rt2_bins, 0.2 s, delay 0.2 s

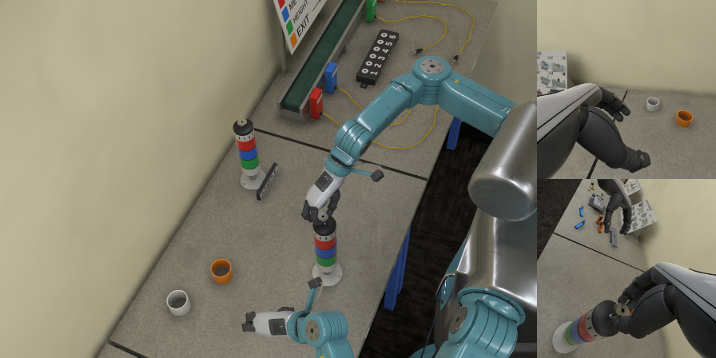R 455 11 290, 0 0 -100, 49 87 -1, 19, tips 15 30 124, 21 64 125, 4 63 126. L 470 281 256, 33 -47 -82, -81 -58 0, 65, tips 15 -7 124, 21 -87 125, 4 -87 125. Base. Camera 85 775 1554, 34 -51 -79, -89 -44 -10

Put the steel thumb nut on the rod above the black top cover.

0 127 128 127 128 128 179 244 129 126 129 129 129 128 128 128 128 128 128 128 128 128 128 82 128 128 128 128 128 128 128 128 128 128 128 128
